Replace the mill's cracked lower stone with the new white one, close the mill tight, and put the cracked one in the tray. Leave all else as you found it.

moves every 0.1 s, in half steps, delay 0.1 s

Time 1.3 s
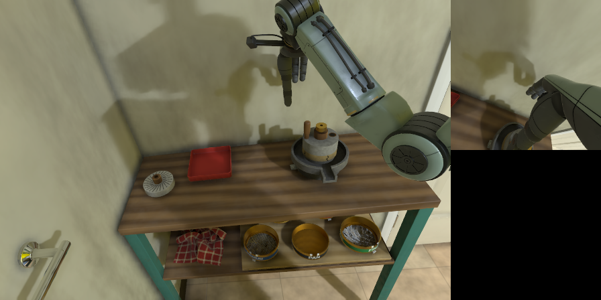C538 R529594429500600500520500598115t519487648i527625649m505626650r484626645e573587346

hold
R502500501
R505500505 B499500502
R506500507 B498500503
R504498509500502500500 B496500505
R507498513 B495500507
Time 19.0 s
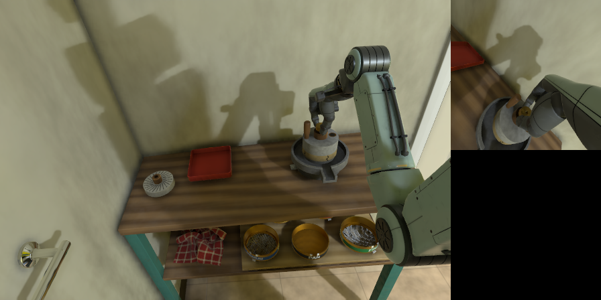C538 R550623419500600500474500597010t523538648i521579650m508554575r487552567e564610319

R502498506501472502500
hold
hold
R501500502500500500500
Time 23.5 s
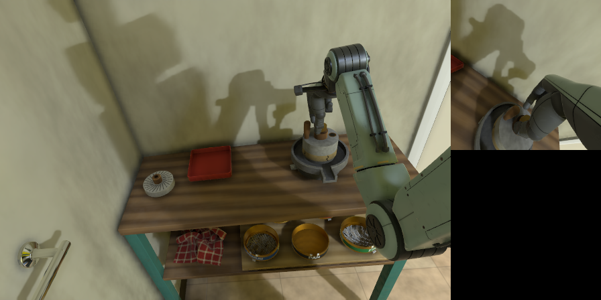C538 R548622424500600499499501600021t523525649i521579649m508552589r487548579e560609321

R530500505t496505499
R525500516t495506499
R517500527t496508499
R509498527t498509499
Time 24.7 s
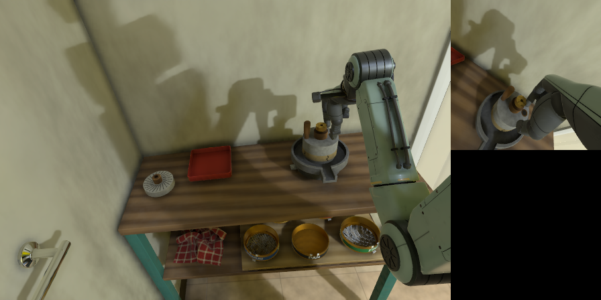C538 R556622415500600501500499600021t519530649i519587650m508553589r487548579e563612312

R470500510
R467498500i501494499
R471500493
R476500488i501491499
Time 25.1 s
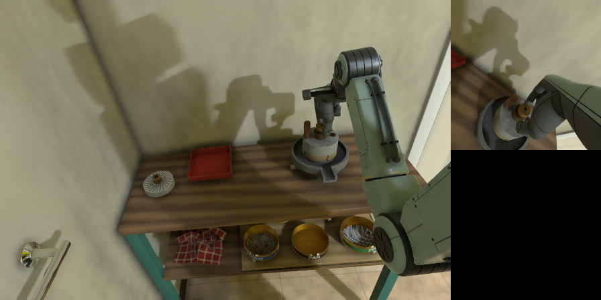C538 R551622418500600500500500600022t519529649i519588650m508553589r487548579e561611315

R483500515i501490499
R493500553i501489499
R506500546i501495500
R516500512i500503500
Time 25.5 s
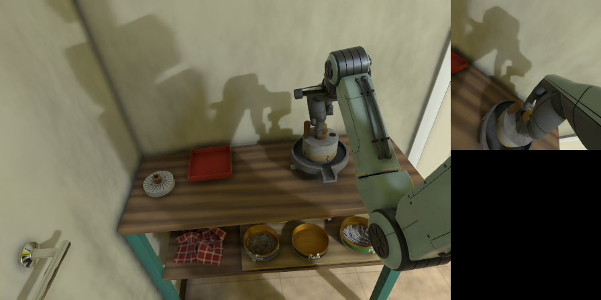C538 R547622420500600500499500600019t519529649i520581650m508552589r487548579e560610319

R523500494i499505500
R530500494t496504499
R529500507
R525500518t496506499
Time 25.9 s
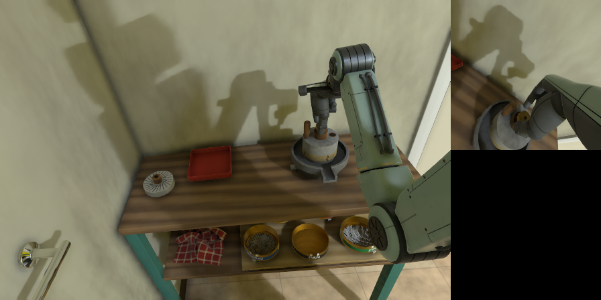C538 R551622422500600500499500600023t522525649i520583650m508553589r487548579e561610320

R519500524t496508499
R509498527t498510498
R510498497t501511498
R516500457t504510499
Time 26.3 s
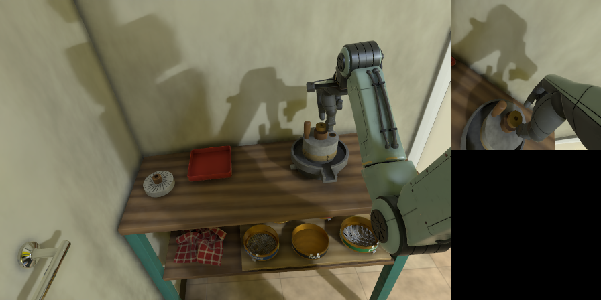C538 R555622426500600500499500600024t514525649i520583650m508553589r487548579e563609323

R508500434t504506499
R491498432t502498501
R484498463t501495501
R488502503i500499500
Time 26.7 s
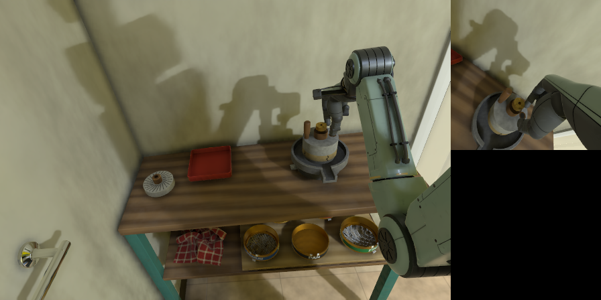C538 R556621415500600501499499600015t519534647i520585650m508553589r487548579e563612313

R485502521i501494500
R476500521i501495500
R468500511t501499500i501495500
R468500502i501494499
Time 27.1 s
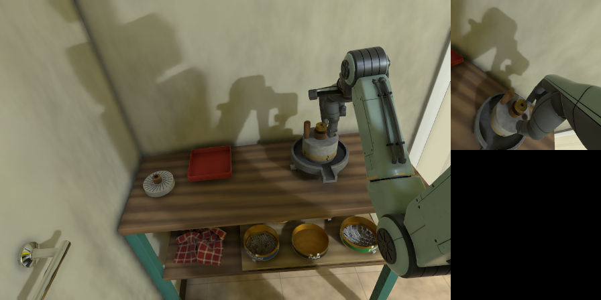C538 R554622417500600500500500600021t519530648i519587650m508552589r487548579e562611315

R473500493t500499500i501492499
R478500487
R485500514i501490498
R493500551i501489498
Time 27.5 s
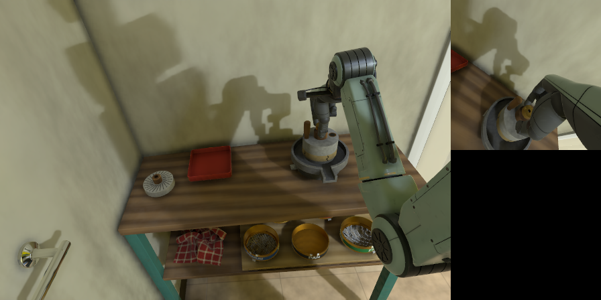C538 R548621417500600500499500600022t520529648i519588651m508552589r487548579e561611315

R504500547i500495499
R514500513i499503501
R524500496i499505501
R530500494t496504500
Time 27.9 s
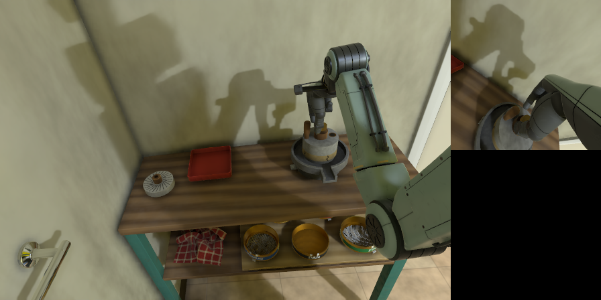C538 R548622423500600499499501600021t522525649i520579649m508552589r487548579e560609321

R530500505t496505499
R525500518t496506499i500501500
R519500526t496508499
R511500526t498510499
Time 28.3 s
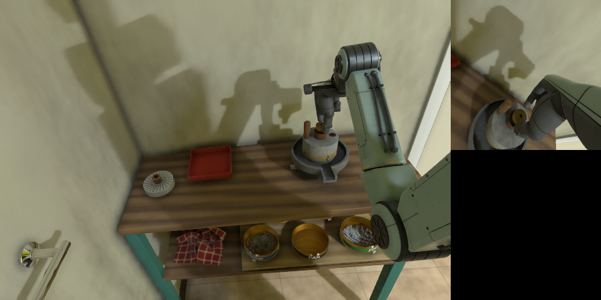C538 R553622424500600500499500600026t519523649i520583650m508553589r487548579e562609321

R512498497t501511499
R516498459t504509499
R514500457t504504499
R507500480t503497500
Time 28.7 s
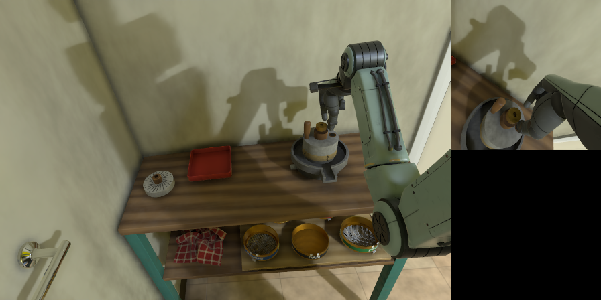C538 R557622423500600500499500600016t517533648i520583650m508553589r487548579e563610319

R501500498t501495501
hold
hold
hold
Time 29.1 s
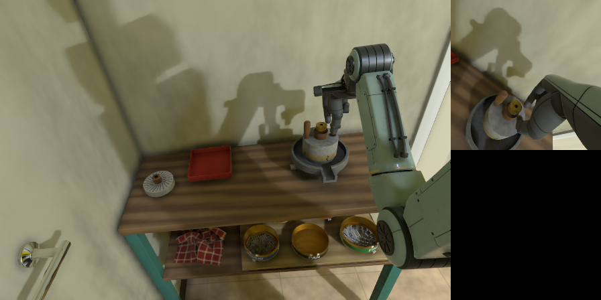C538 R558622420500600500499500600019t519529649i520583650m508553589r487548579e563611317

hold
R499498498
hold
hold
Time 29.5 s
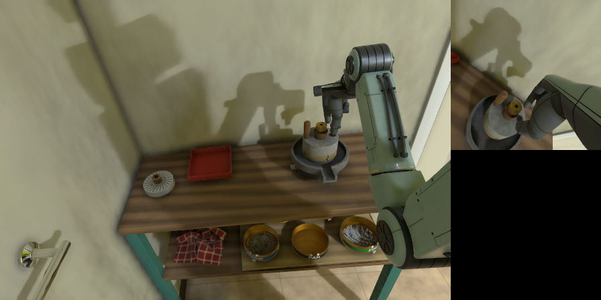C538 R558621420500600500499500600020t519529649i520583650m508553589r487548579e563611317

hold
R490500471
R483498449
R484498469
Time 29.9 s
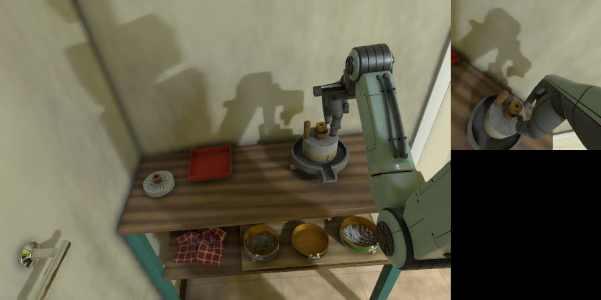C538 R557621418500600500499500600020t519529649i520583650m508553589r487548579e563611316

R489500505
R482500519i501493499
R474500519i501494499
R468500511i501493499
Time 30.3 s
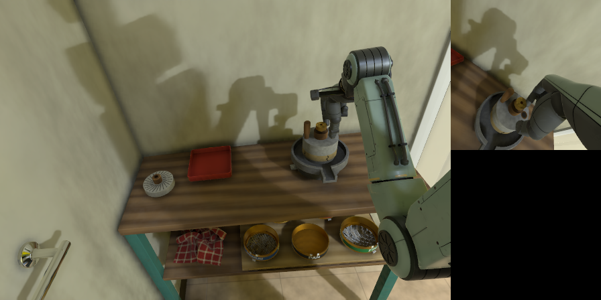C538 R555621415500600500500500600022t519529649i519587650m508552589r487548579e563611314

R469500500i501492499
R472500489i501491499
R480500489
R489500521i501489499
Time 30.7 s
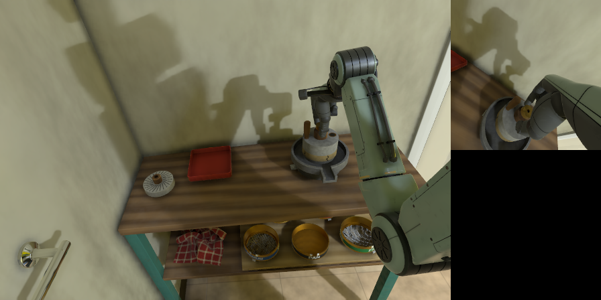C538 R548621417500600500499500600022t519529649i519588650m508552589r487548579e561611315

R496500555i501490498
R506500540i500498500
R516500506i499504501
R525498493i499505501
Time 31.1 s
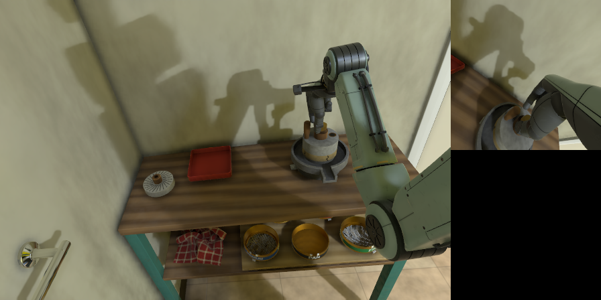C538 R547621423500600500499500600019t520527649i521578649m508552589r487548579e560609321

R530498496
R531500508t496503499i500502500
R525500518t495505499
R517500527t496507499
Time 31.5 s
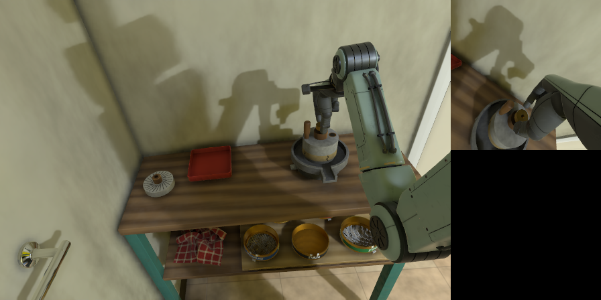C538 R552621423500600500499500600025t522524649i520583650m508553589r487548579e562610320

R510498522t498509498
R512498489t501511498
R516500450t504510499
R505500433t503504500
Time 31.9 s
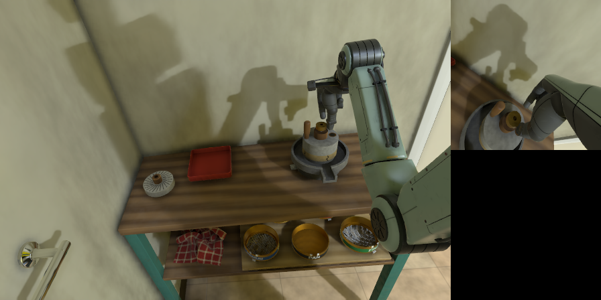C538 R555621426500600500499500600022t515526648i520583650m508553589r487548579e563609322

R490498437t502497501
R484500471
R487502507t501496501
R481502522i501494499
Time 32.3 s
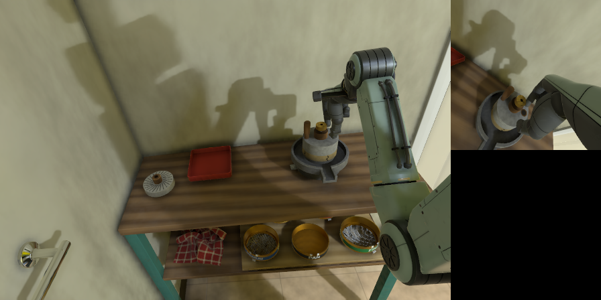C538 R556621413500600501500499600020t519532648i519589651m508553589r487548579e563612312

R472502518i501495499
R467500509
R469500500i501493499
R473500491i501491499
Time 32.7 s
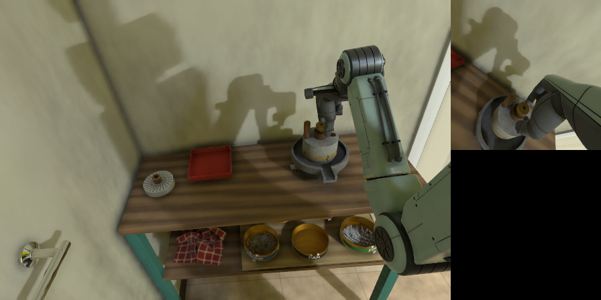C538 R552621417500600500500500600023t519529649i519588650m508553589r487548579e562611315

R479500489i501490499
R487500522
R496500555i501490498
R506500540i500498499
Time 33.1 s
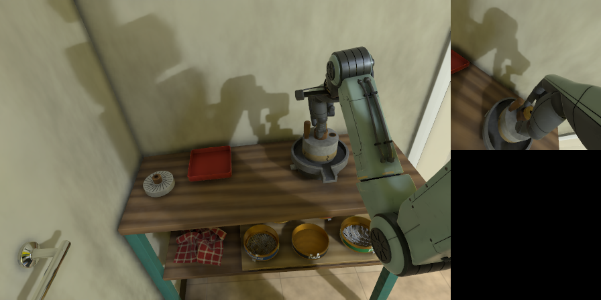C538 R547621417500600500499500600021t519529649i520585650m508552589r487548579e560611317

R516500506i500503501
R525498493t498502499i499505501
R530500496t496503499
R529500507t495504499
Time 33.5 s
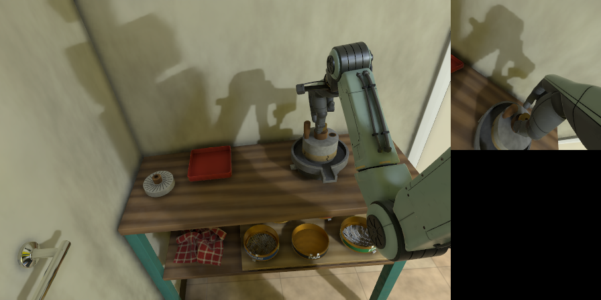C538 R549621423500600500499500600022t523526649i520582650m508553589r487548579e561610320

R523500519t495505499
R517500527t496507499
R510498524t498509499
R512498489t501510499
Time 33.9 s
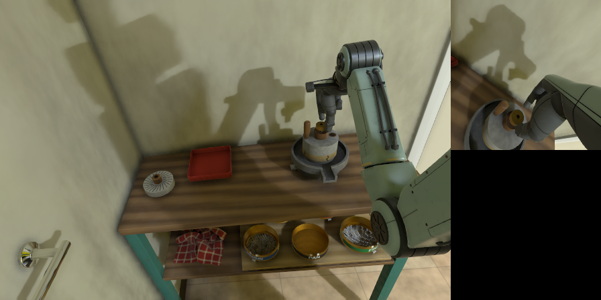C538 R555621425500600500499500600025t516523649i520583650m508553589r487548579e562609322

R516498450t504509499
R505500433t504503499
R488500437t503497500
R484500471
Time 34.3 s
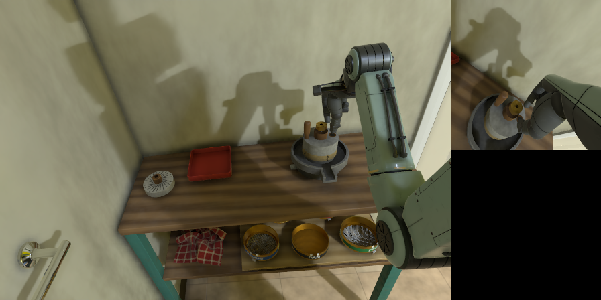C538 R557621418500600500499500600015t518533648i520583650m508553589r487548579e563611316

R487502507t500496501
R481502522i501494499
R472502518i501495499
R467500509i501494499
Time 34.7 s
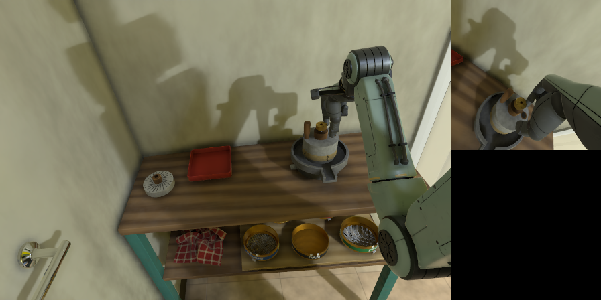C538 R555621416500600500500500600022t519529649i519587650m508552589r487548579e562611314

R469500500
R473500491i501491499
R479500489i501490499
R487500522i501489499
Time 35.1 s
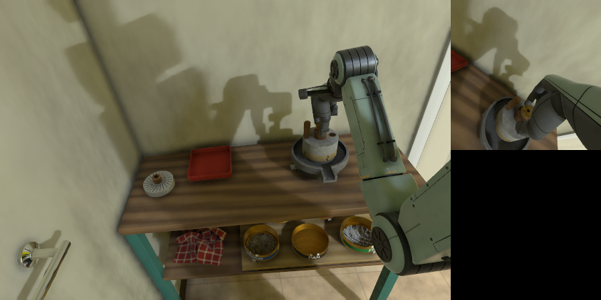C538 R548621417500600500499500600023t519528649i519589650m508552589r487548579e561611315

R496500555i501489499
R509500541i500498500
R517500508i499504500
R523498494i499505500
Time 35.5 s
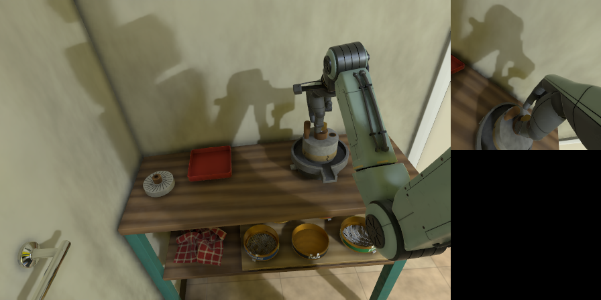C538 R547621423500600499499501600020t521526649i521578650m508552589r487548579e560609321

R530500496t496504499i499504500
R531500506
R525500518t496506499
R515500527t496507499
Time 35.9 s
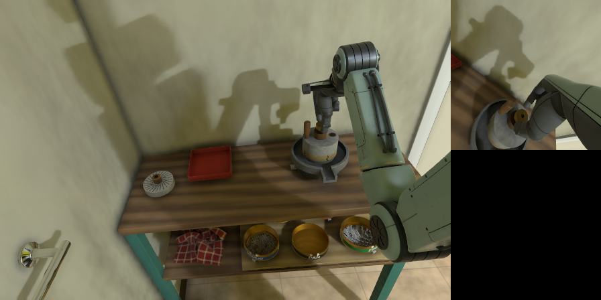C538 R552621423500600500499500600024t521524649i520583650m508553589r487548579e562610321

R508498523t498509499
R512498489t501510499
R518498456t504509499
R515500461t504503499
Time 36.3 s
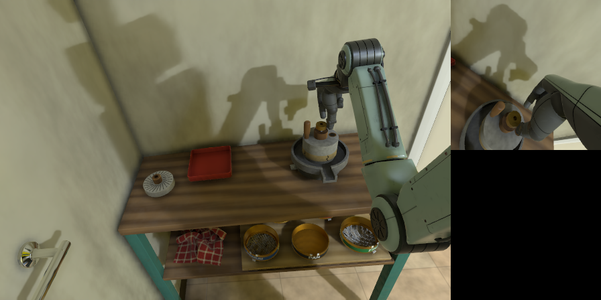C538 R556621425500600500499500600019t516529648i520583650m508553589r487548579e563609322

Rt502497500
Rt501496501
Rt500496501
hold
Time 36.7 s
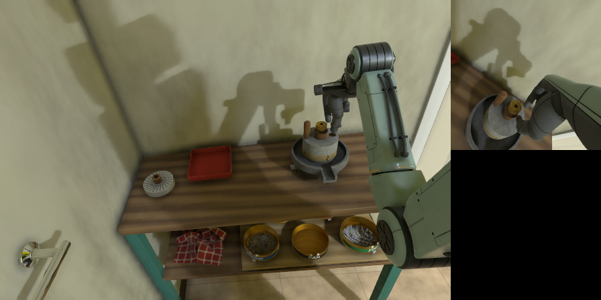C538 R558621420500600500499500600018t519530648i520583650m508553589r487548579e563610318

hold
R489498468
R482500447
R484500471
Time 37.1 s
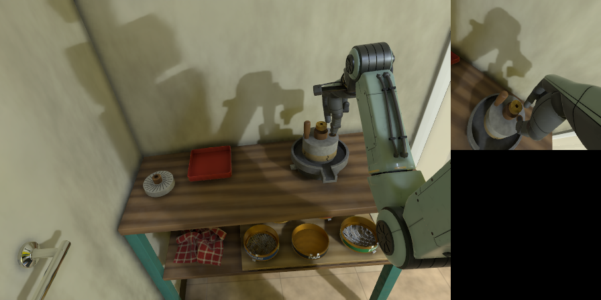C538 R557621417500600500499500600020t519529649i520583650m508553589r487548579e563611316

R489500507
R482500519i501493499
R474500519i501494499
R468500511i501493499
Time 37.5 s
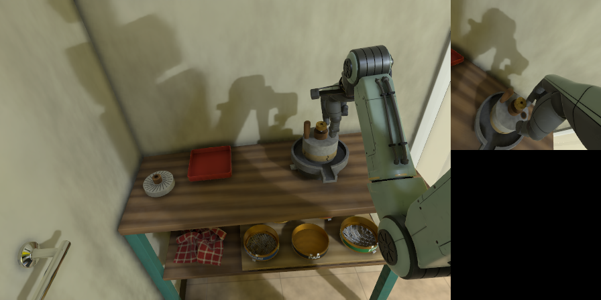C538 R555621415500600500500500600022t519529649i519587650m508552589r487548579e562611314

R467500500
R474500488i501491499
R482500488
R490502523i501490499
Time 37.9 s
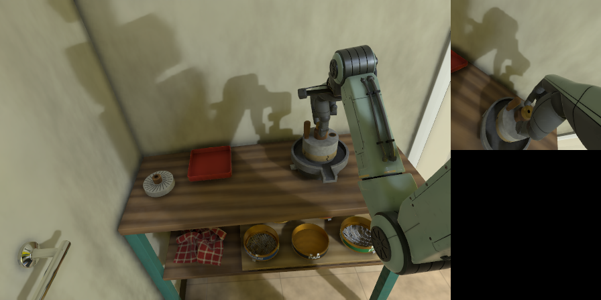C538 R549621417500600500499500600022t519528649i520587650m508552589r487548579e561611315

R498502556i501491499
R509500541i500499500
R516500504i499504501
R518498481i499505501
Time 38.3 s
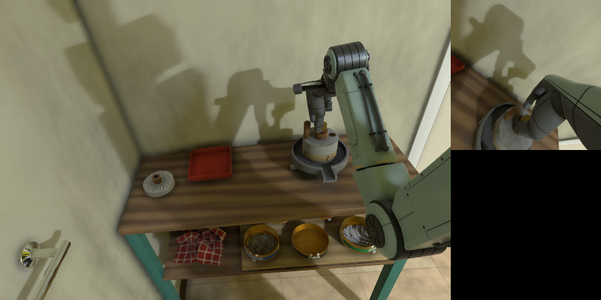C538 R547621423500600500499500600019t520527649i521578649m508552589r487548579e560609321

R519498477t497504499
R511500485t499503500
R503500497t500501500i500501500
hold
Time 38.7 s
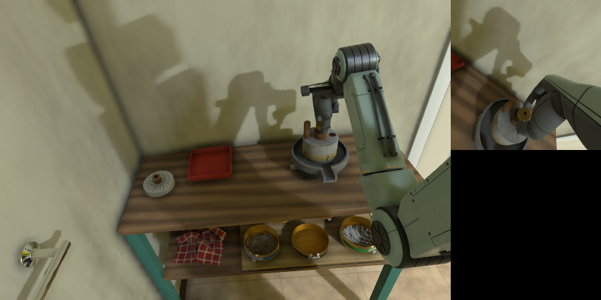C538 R551620420500600500499500600020t519529648i520583650m508553589r487548579e561610318

hold
hold
hold
Rt500504500i500496500
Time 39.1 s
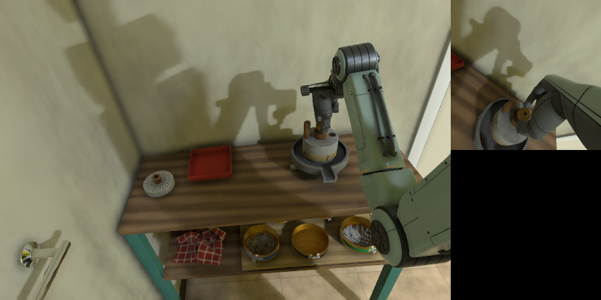C538 R551621420500600500499500600020t519529649i520583650m508553589r487548579e561610318

Rt500505500i500494500
Ri500494500
Rt500501500
Rt501506498i501493498m500500499r500500499
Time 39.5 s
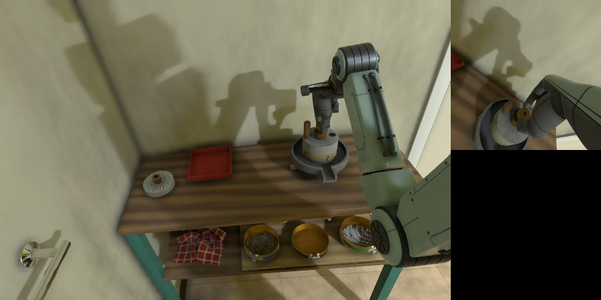C538 R551620420500600500499500600015t519532649i520580651m508553589r487548579e561610318

Rt501513497i502487496m500500496r500500497
Rt502518495i503482494r500500496
Rm500500496
R499498498t503518495m500500496r500500497
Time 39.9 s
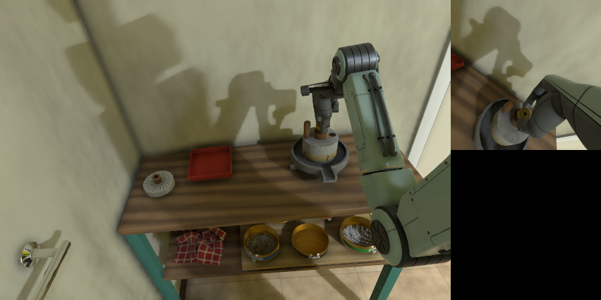C538 R551621420500600500499500600012t519533648i521577650m508553586r487548577e561610318

R500494500m500500496r500500497
R500494500500488500500m500500496r500500497
R500496500500468500500m500500496r500501497
R502498499500454500500m500500496r500501497
